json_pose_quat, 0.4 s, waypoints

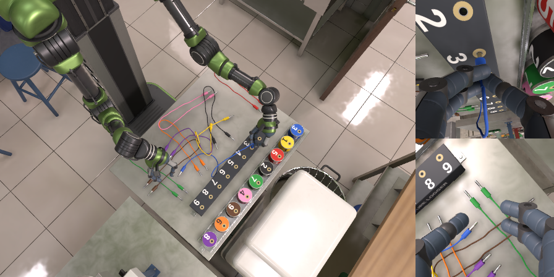R 560 -273 184, 38 -18 -91, -56 -82 -7, 35, tips 0 -27 146, 12 26 146, -12 26 146. L 745 108 92, 0 -53 -85, 95 -28 17, 0, tips 0 6 145, 12 -2 145, -12 -9 147. Base. Camera 855 -362 1369, -21 26 -94, 76 65 1
{"right": {"position": [0.560, -0.273, 0.184], "rotation": [0.027, 0.931, -0.295, 0.212], "gripper": 0.035, "thumb": [0.000, -0.027, 0.146], "index": [0.012, 0.026, 0.146], "middle": [-0.012, 0.026, 0.146]}, "left": {"position": [0.745, 0.108, 0.092], "rotation": [0.225, 0.782, 0.559, -0.160], "gripper": 0.000, "thumb": [0.000, 0.006, 0.145], "index": [0.012, -0.002, 0.145], "middle": [-0.012, -0.009, 0.147]}, "base": [0.000, 0.000, 0.000]}

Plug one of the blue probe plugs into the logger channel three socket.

{"right": {"position": [0.560, -0.274, 0.184], "thumb": [0.000, -0.026, 0.145], "middle": [-0.012, 0.025, 0.146]}, "left": {"position": [0.744, 0.108, 0.080], "thumb": [0.000, -0.007, 0.138], "index": [0.012, 0.004, 0.142], "middle": [-0.012, 0.006, 0.141]}}
